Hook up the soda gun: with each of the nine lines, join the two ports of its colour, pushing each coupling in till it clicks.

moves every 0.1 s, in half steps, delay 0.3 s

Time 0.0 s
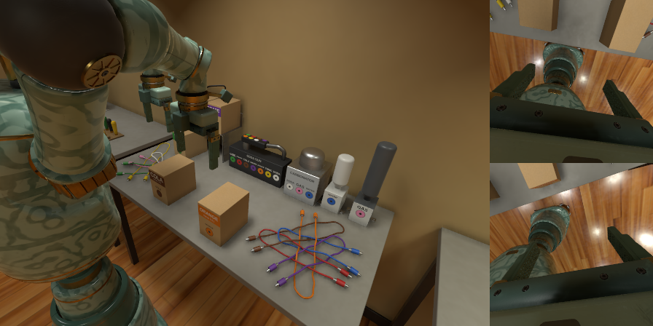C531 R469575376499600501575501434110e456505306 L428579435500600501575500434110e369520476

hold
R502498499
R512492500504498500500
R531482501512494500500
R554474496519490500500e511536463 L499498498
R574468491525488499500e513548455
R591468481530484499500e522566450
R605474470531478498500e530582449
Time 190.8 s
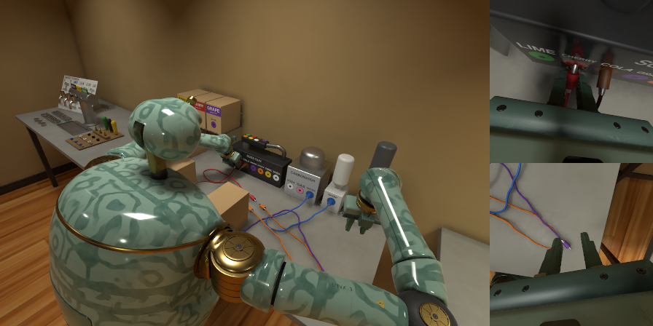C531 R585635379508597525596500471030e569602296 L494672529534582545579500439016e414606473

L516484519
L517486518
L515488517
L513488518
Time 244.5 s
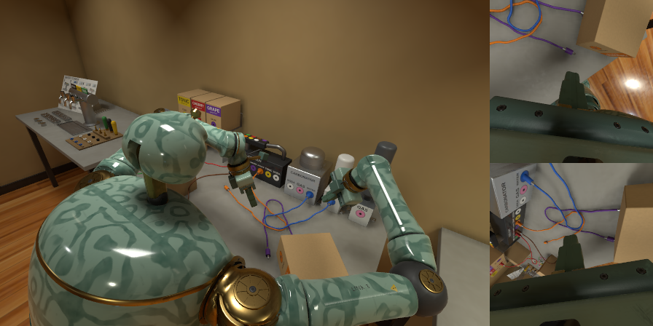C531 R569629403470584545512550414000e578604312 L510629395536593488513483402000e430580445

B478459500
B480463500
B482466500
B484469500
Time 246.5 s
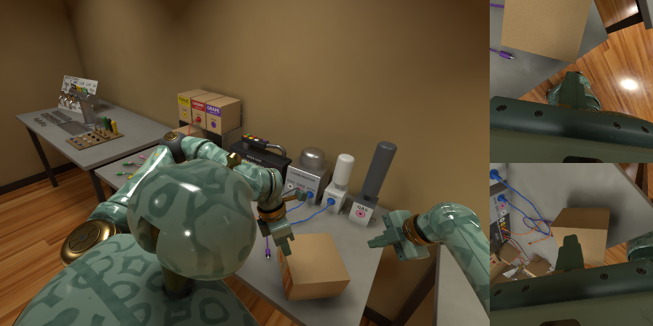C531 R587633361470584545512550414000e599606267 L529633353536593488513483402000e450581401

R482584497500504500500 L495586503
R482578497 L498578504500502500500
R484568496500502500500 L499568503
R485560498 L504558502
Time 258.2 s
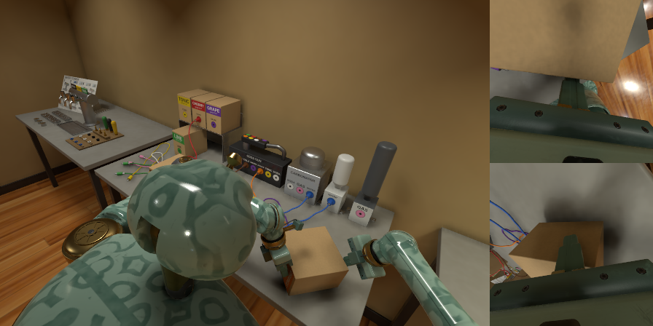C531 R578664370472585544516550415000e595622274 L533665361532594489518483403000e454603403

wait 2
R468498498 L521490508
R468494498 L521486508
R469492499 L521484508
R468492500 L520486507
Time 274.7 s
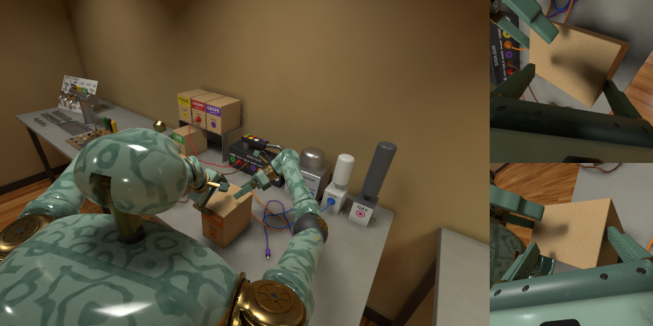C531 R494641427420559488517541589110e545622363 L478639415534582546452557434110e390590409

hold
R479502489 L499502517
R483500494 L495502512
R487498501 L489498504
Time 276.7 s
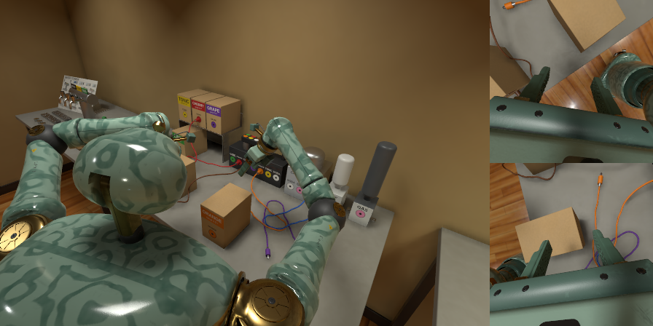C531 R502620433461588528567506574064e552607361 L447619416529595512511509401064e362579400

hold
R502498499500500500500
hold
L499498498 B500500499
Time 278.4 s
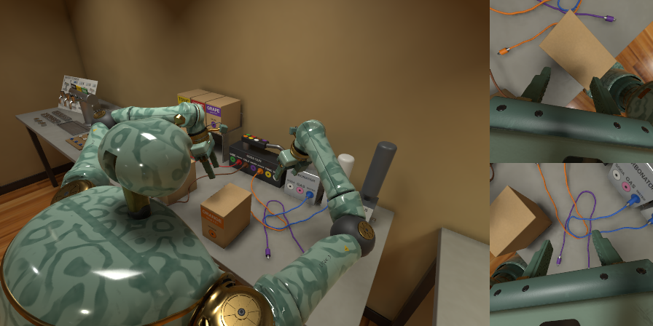C531 R537618423483591539592500540064e559602339 L475618428534594496489500401064e386581438

hold
hold
R506502490500502500500 L500504504500494500500
R512504477499506498496 L501508513501484502500
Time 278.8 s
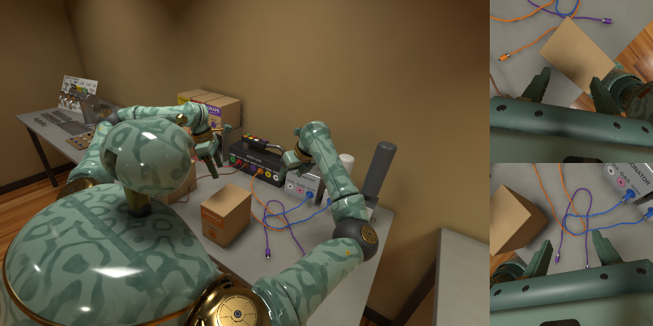C531 R539618422484591539593500538064e559602338 L477618428534594496487500401064e388580440

R523508461497510499500 L504516523501472502500
R534510447497514499495 L506524534499460503500
R544514432495518499500 L508532544499448505500
R548518420495522499496 L507536551501440506500
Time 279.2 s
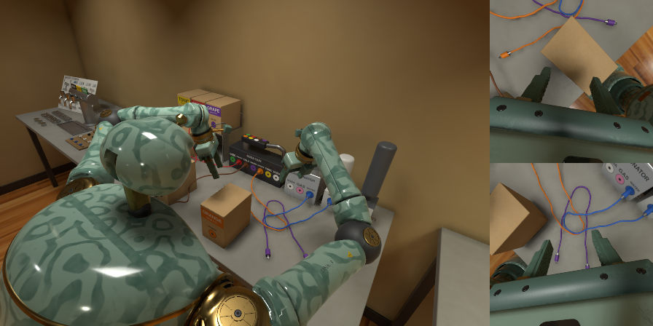C531 R540619420485591539593500536060e561602335 L477619429534594498493500400064e389581440

R552520416495524499500 L507540554500436504500
R553520413493524500495 L507540554499434505500
R551520414493522500500 L504540554499434505500
R553520413493522500496 L506540553499434503495
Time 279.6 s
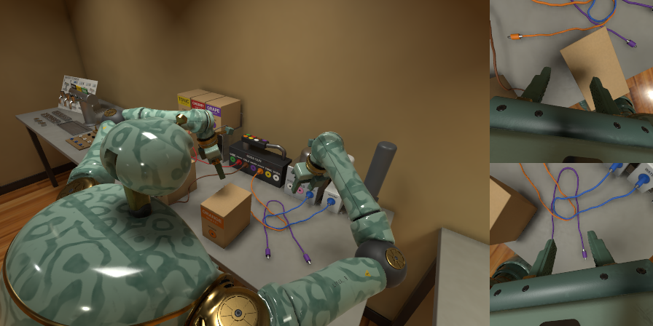C531 R549622406491592538597500523051e568603322 L479626439529595509530500404064e392580440

R553520413494522501500 L507538554501434502500
R551520414494524501495e506510420 L506538553501436502490
R551520414493524500500 L506538553503436498500
R552518416493522500496 L506538553505436497492
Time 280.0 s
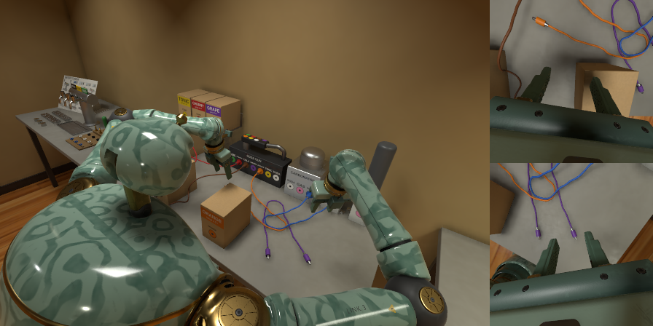C531 R561626387499594535600500506042e573604302 L481635451519596519573500431062e399579441

R553518413492522502500 L506538553506436499500
R550520415492522502497 L507538551507436500492e560504492
R544518425494520501500 L506538550507436500500
R536514439496518500500 L505536548507436500495
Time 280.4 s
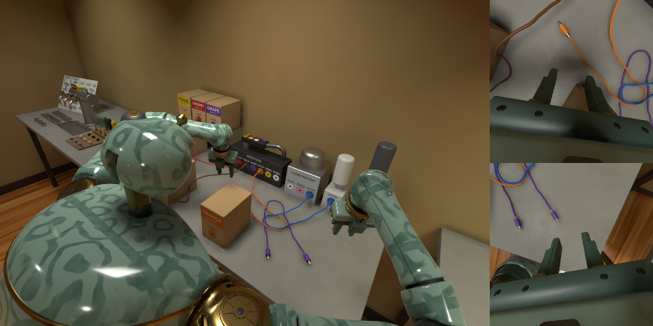C531 R572631369504595531599500488033e573606284 L482644463507596527597500474044e408580440

R526508457497512499500 L503532545505444501500
R515506475498506501500 L503526536504454500500
R506502487498504501500 L503518524504468500500
L501512513503480501500
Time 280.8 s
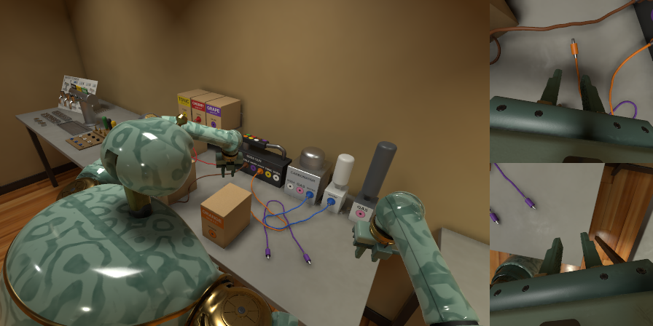C531 R582635352507596526596500473030e570605270 L484653474492595531597501523031e421583438

L500504504
L500500500502498499497
L500498500500500500497
hold
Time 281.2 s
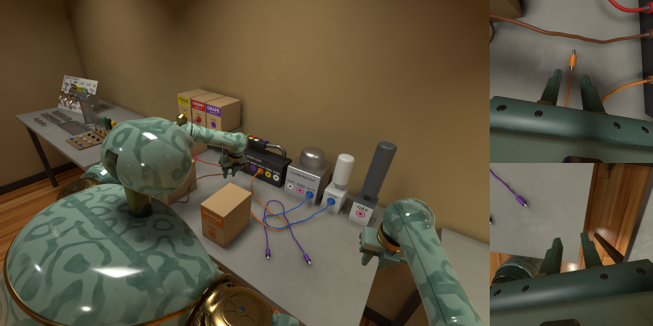C531 R584636349508597525595500469030e569605267 L485657480483594530588501548031e430587437

L499500498
hold
hold
hold
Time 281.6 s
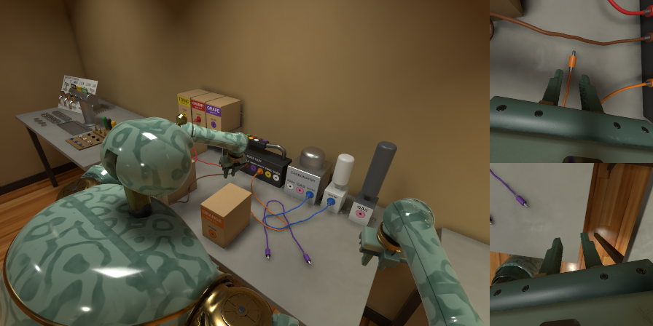C531 R584636349508597524595500469030e569605267 L485657481483594530587501549028e430588436

L502508499505500501500
L503520498512498505500
L506536499517496509500e521532497
L505548501522494513500e528546493
L500556507521494511500
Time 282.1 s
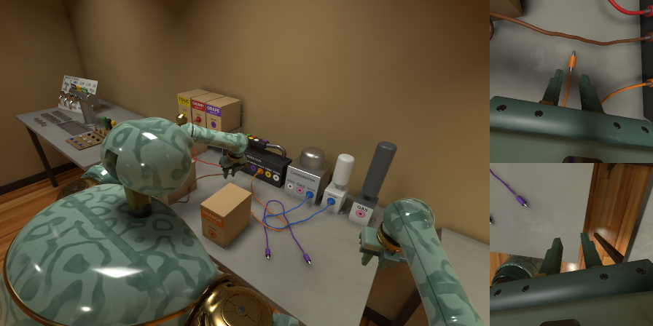C531 R584636349508597524595500469030e569605267 L485658481482593531587500549028e431588436

L494556513516496507500
L490550518e505548501
L486542520503500501500e496544505
L485534518
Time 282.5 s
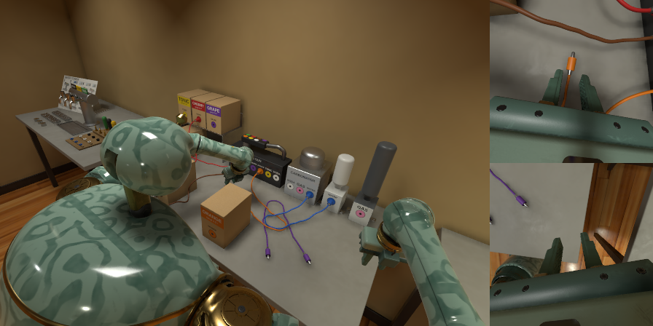C531 R584636349508597524595500469030e569605267 L486668481474587543585500552028e437596435

L489526513
L493516509
L496508505
L498502504
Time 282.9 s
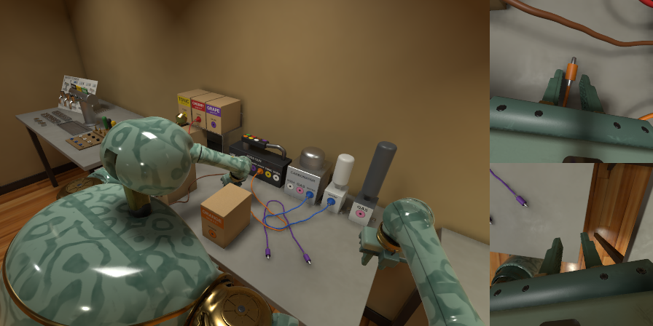C531 R584636349508597524595500469030e569605267 L483678486472585545585500553028e437605435

hold
hold
L499500498500500500472
hold
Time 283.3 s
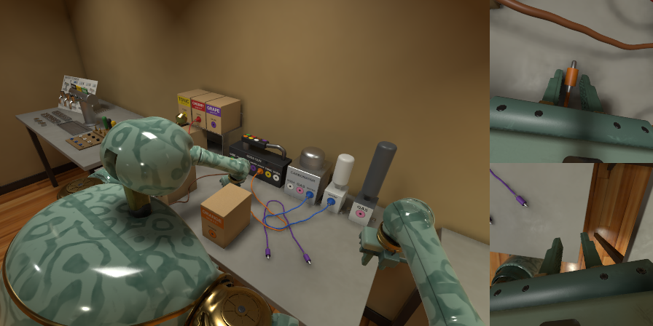C531 R584636349508597525595500469030e569605267 L482681487472585545585499553028e437607435

hold
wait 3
L502490499
L502480496
L505462492497500499500
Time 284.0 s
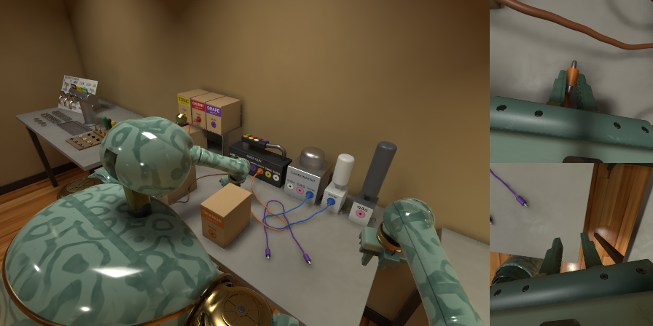C531 R584636349508597524595500469030e569605267 L482681487472585545585499553016e437607435

L507446484492500498500
L507432473490500494500
L502428460487500494500
L487438447486500492500
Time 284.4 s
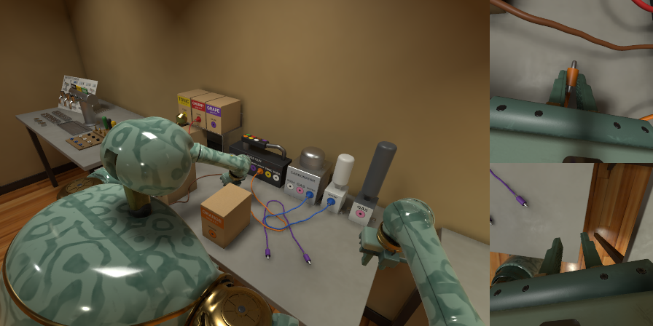C531 R584636349508597524595500469030e569605267 L483675486473585544585500553016e436604435

L473452435486498492500
L456470422488498495500e436444510
L444482417491500496500
L444488421491500496500
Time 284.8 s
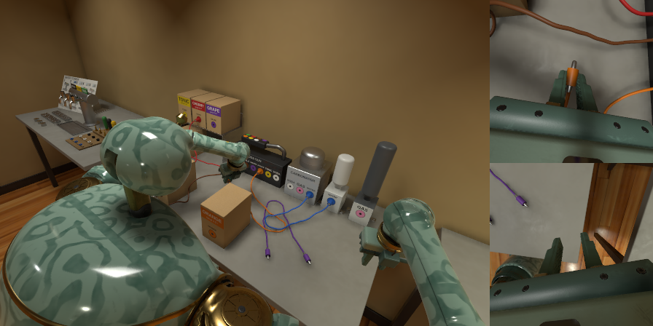C531 R584636349508597525595500469030e569605267 L482661476478590537585499552016e429593438

L451492434492498498500
L464496451
L476496468496500500500
L488498484
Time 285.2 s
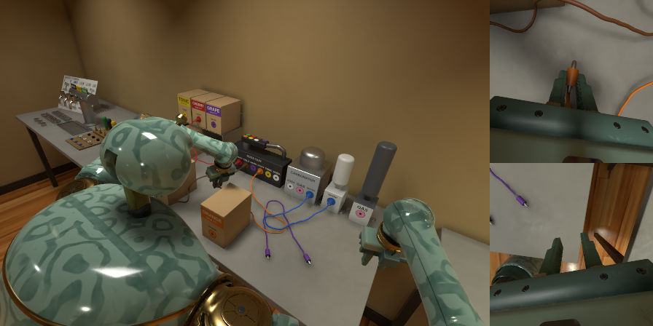C531 R584636349508597525595500469030e569605267 L471657460482593531585499552016e415583440

hold
hold
hold
L499498498
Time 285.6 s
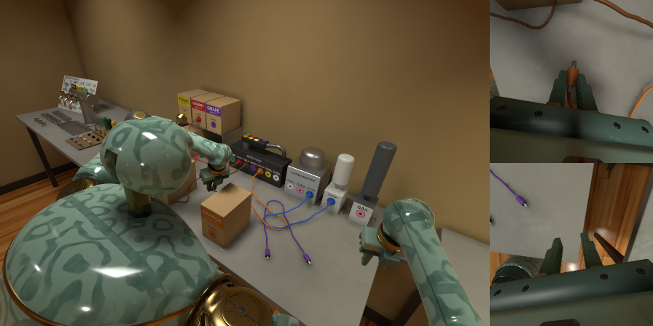C531 R584636349508597524595500469030e569605267 L467657454482594529585500553016e410580440

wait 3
L499498498
hold
hold
B497502500
B489507500
B478514500
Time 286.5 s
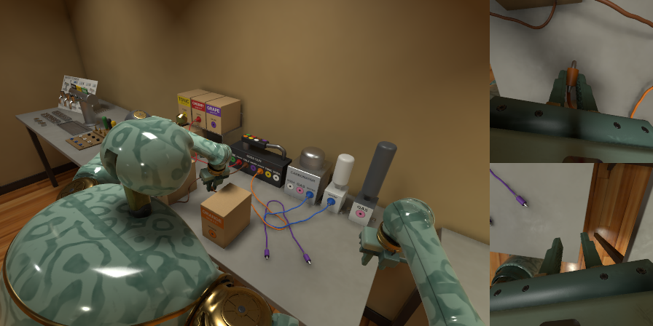C531 R584636349508597524595500469030e569605267 L467657454482594529585500553016e410580440

B467521500
B458526500
B454528500
B453529500
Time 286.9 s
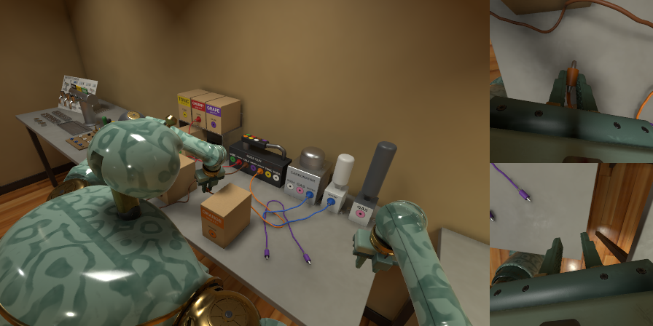C531 R577636346507597524595500469030e564605265 L460657451481594529585501553016e405580438

B456528500
B462525500
B469519500
B480512500
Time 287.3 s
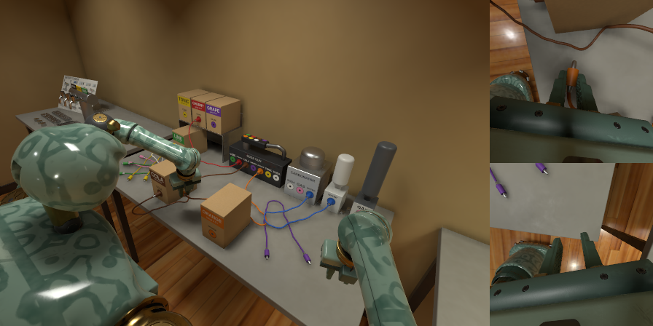C531 R554636338508597525595500469030e542605257 L438657443482594529585500553016e383580430

hold
hold
hold
hold
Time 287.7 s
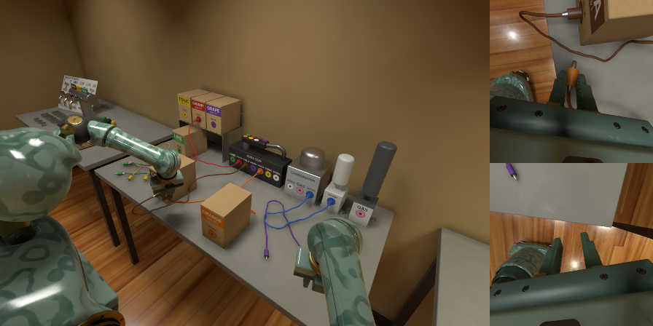C531 R541635333508597525595500469030e527605251 L424657438482594529585500553016e368580425

hold
L499498498
hold
hold
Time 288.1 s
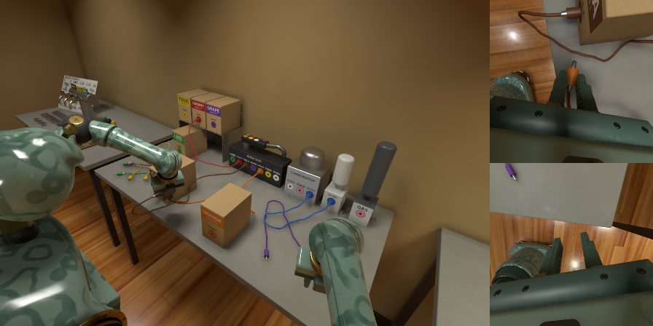C531 R542636333508597525595500469030e527605251 L425657438482594529585500553016e368580425

hold
R494498510502498499500 L506498490500506500500
R489500525502498499497 L513500478503514501500
R482500543504496500500 L523502461504526502500
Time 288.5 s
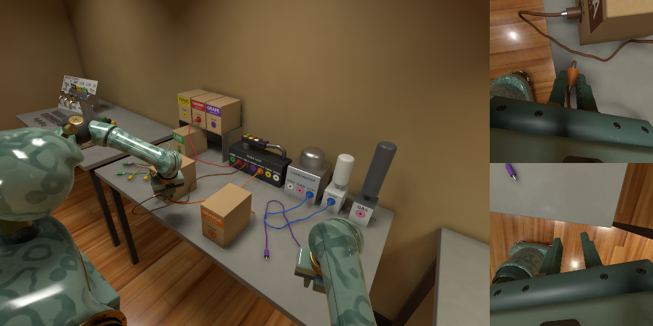C531 R542636333508597524595500469030e527605251 L425657438482594529585500553016e368580425

R475498564508492498497 L532502444506538503500
R469498581510490497500 L543502428508546502500
R463498594511490496500 L551502417508554502500
R460498598512488497500 L555502412508558502500
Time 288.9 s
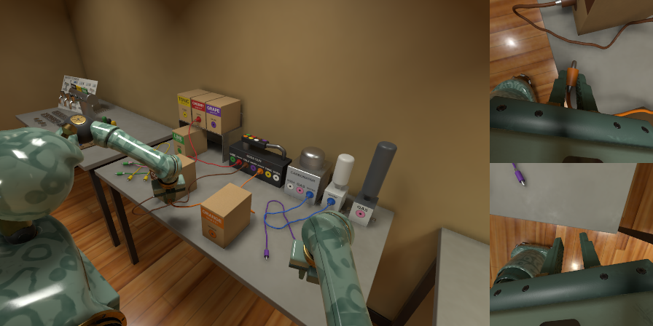C531 R539636340508596527596500472024e528606255 L429657432485593534592501540016e370580424

R459496599512488497496 L554502410509558499500
R459496599512488497500 L555502409510558497500
R460496598512488497500 L556504411510556497500e556514481
R460498598512488497500 L557504413510556497500e553520483
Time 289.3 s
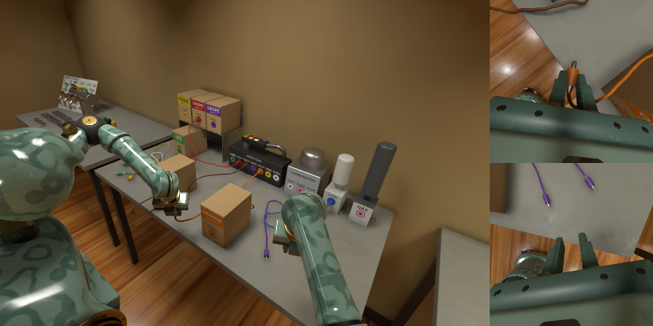C531 R531636361507593535598500480020e531608271 L440658414499590544600501500016e381579421

R460498601513488499495 L555506416507554496500
R460496601513490499500 L548512436504544495500
R458496602512490497500 L544520460504534495500
R459498599512488497500 L535532489502520496500
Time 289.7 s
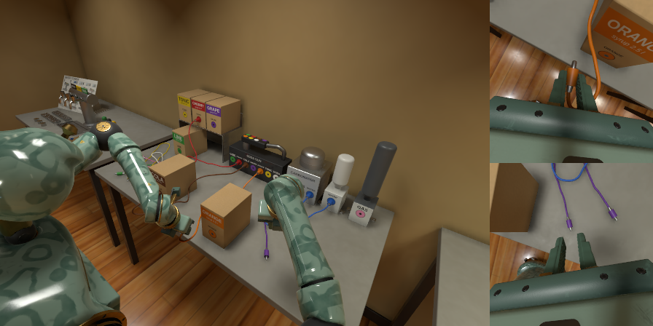C531 R523636383505590543599500489015e530611290 L452659395521586547591501459016e394581416

R459498599513488499496 L529538510501510497500
R460496598513488499500 L522538522502504499500
R459496599513488499500 L516532523
R459496599514488501500 L513522518
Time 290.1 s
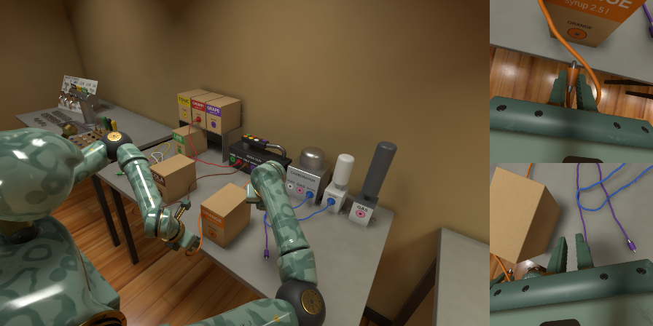C531 R514635405501586551600500498011e524613308 L462665388532584543580500440016e401588414

R461496595514490501497 L506514510
R463502591513490499500 L502506503
R468508579511492498500
R477514563509494499500 L500498500
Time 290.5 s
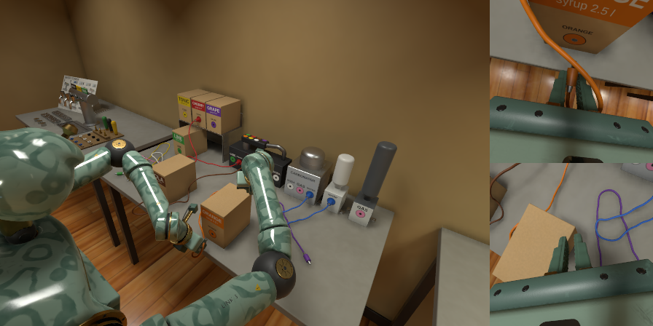C531 R505635427496581558600501507006e514614325 L465671393533584543579500439016e401595415

R484520544507496500500
R494518525
R498516513
R500520504
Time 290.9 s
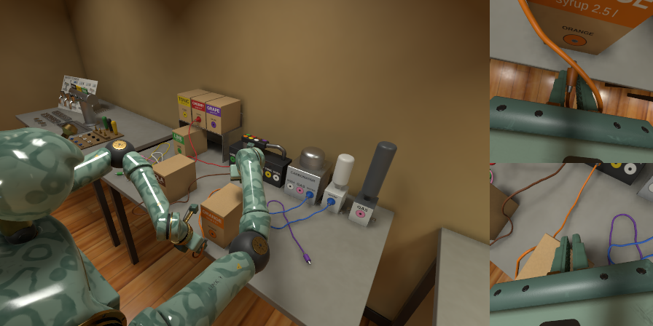C531 R499638443492577563599500512006e502613337 L466672393533584543579500439016e401596415

R500526500
R501524497
R501520497
R499516498
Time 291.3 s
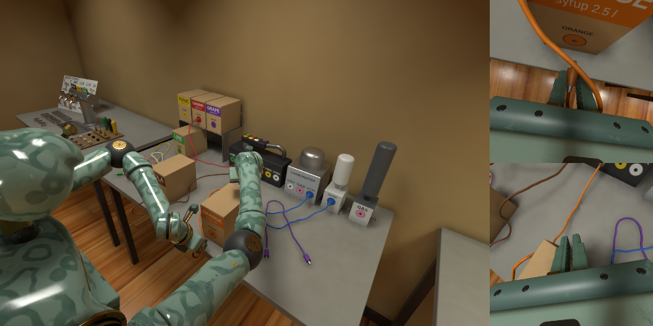C531 R498643446492577564599500513006e499615340 L466672393533584543579500439016e401596415

R499514498
R499516498
hold
hold
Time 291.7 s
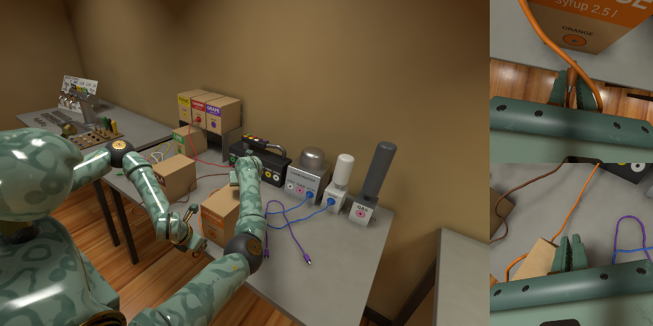C531 R498645445492576565599500512005e499617339 L466671393533584543579500439016e401596415

hold
hold
L501500502
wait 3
L506498518
L510500533
L513500530498502501500
L512498521
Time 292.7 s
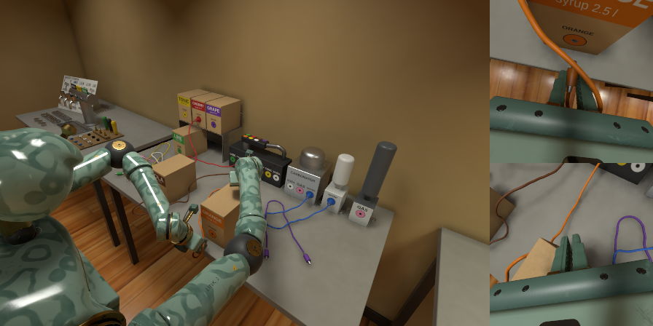C531 R498645445492576565599500512006e499617339 L466672393533584543579500439016e401596415

L511498514
L510500513
L510500513
L509500511
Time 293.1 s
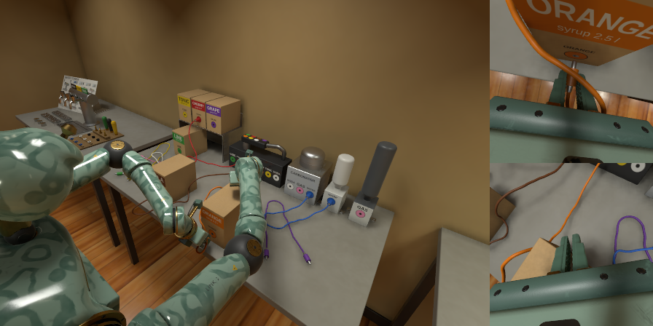C531 R498645445492576565599500512006e499617339 L468672399533584543579500439016e399597417

hold
hold
hold
L508500509
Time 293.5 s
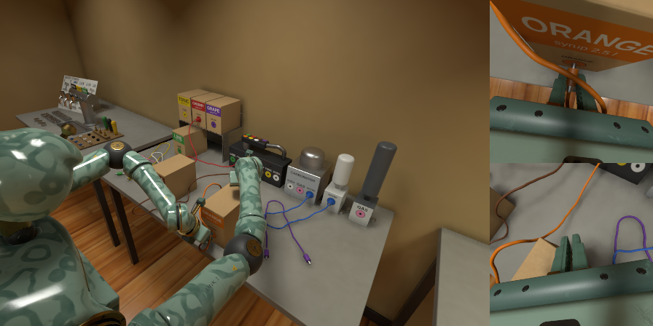C531 R498645445492576565599500512005e499617339 L470672401533585542579500439016e398598417

L512500516
L514500520
L518500522
L520500525
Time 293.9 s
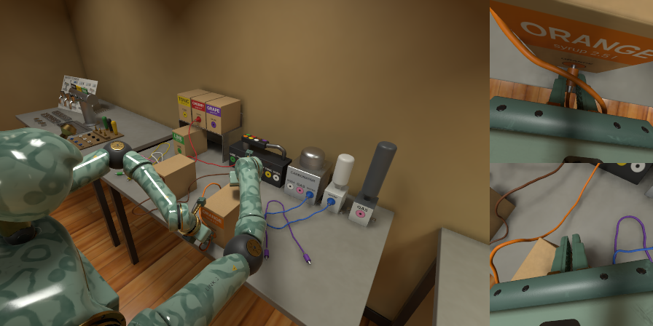C531 R498645445492576565599500512005e499617339 L470672401533585542579500439016e398598417

L521500527
hold
L518498527
L517498525506500494500
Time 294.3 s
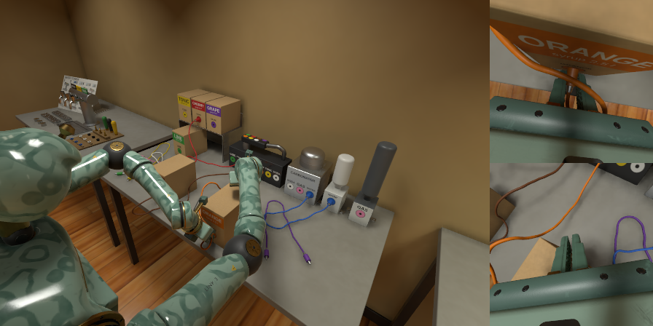C531 R498645445492575565599500512005e499617339 L471672402532586541579500439016e398599417

hold
hold
L511498519
L507498512
L501498506
